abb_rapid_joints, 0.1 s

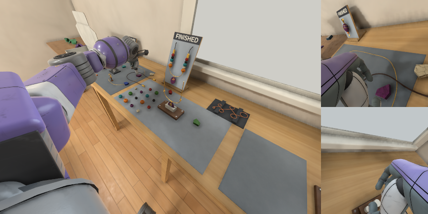R joints 153 78 -113 97 -117 88 -108, 505 -506 167, 0 1 -100, 56 -83 0, 16, tips 17 25 107, 17 69 108, 6 43 74, -10 40 66. L joints 102 63 -69 54 54 -63 49, 584 617 30, 0 0 -100, -60 -80 0, 21, tips 16 -22 106, 17 -72 107, 6 -44 74, -10 -41 66. Torso joints 392. Base. Head 40 46. Camera 161 52 391, 54 45 -71, 64 -77 0
T_ROB_R: MoveAbsJ [152.6,77.9,-112.8,97.1,-117.2,88.0,-107.5], vmax, fine, tool0;
T_ROB_R: g_MoveTo 16.2;
T_ROB_R: Set_thumb [16.9,25.0,106.8];
T_ROB_R: Set_index [16.9,69.2,108.2];
T_ROB_R: Set_middle [6.2,43.2,74.2];
T_ROB_R: Set_ring [-9.8,40.3,65.5];
T_ROB_L: MoveAbsJ [101.6,63.4,-69.0,53.8,53.8,-63.2,49.0], vmax, fine, tool0;
T_ROB_L: g_MoveTo 21.4;
T_ROB_L: Set_thumb [16.5,-21.5,106.4];
T_ROB_L: Set_index [16.9,-72.3,107.1];
T_ROB_L: Set_middle [6.2,-43.6,74.5];
T_ROB_L: Set_ring [-10.1,-40.5,65.6];
Set_torso [392.3];
Set_base [0.0,0.0,0.0];
Set_head [39.9,45.5];

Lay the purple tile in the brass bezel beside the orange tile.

T_ROB_R: MoveAbsJ [152.5,77.9,-112.8,97.4,-117.8,88.1,-107.2], vmax, fine, tool0;
T_ROB_R: g_MoveTo 16.6;
T_ROB_R: Set_thumb [16.4,25.0,106.8];
T_ROB_R: Set_index [16.6,69.2,108.1];
T_ROB_R: Set_middle [6.2,43.3,74.3];
T_ROB_R: Set_ring [-9.8,40.3,65.6];
T_ROB_L: MoveAbsJ [101.5,63.5,-69.0,54.2,53.6,-63.2,49.3], vmax, fine, tool0;
T_ROB_L: g_MoveTo 21.6;
T_ROB_L: Set_thumb [16.5,-21.4,106.4];
T_ROB_L: Set_index [16.9,-72.4,107.1];
T_ROB_L: Set_middle [6.3,-43.6,73.8];
T_ROB_L: Set_ring [-10.1,-40.5,65.5];
Set_base [0.1,0.1,0.0];
